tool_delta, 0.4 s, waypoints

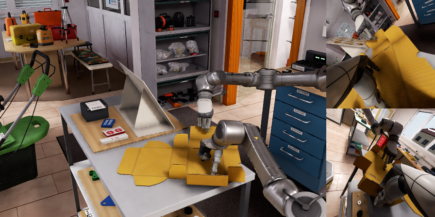R 183 647 1244, -1 99 -10, -18 -11 -98, 0, tips 18 40 121, 20 54 121, 7 49 68, -12 47 60. L 159 677 1016, -19 98 -2, 24 2 -97, 72, tips 9 10 132, 16 -109 135, 7 -47 80, -11 -43 71. Base. Camera 692, -1 39 92, 100 2 0

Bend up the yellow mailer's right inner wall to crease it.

R500503491501500500500t503527487i505479484m500500501r500500500 L502502514501501500485t501496501i502511503m500500499r500500500 B500500500
